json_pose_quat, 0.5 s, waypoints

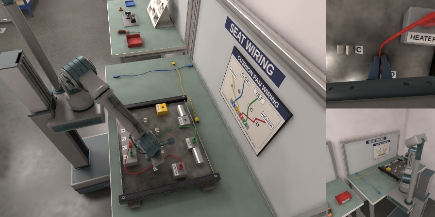R 415 -493 65, 24 3 -97, 13 -99 0, 3. Base. Camera 324 -874 918, 17 62 -77, 96 -27 0
{"arm": {"position": [0.415, -0.493, 0.065], "rotation": [0.008, -0.991, -0.064, -0.121], "gripper": 0.003}, "base": [0.000, 0.000, 0.000]}

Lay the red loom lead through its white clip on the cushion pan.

{"arm": {"position": [0.417, -0.481, 0.065], "rotation": [0.021, -0.968, -0.237, -0.081], "gripper": 0.020}}
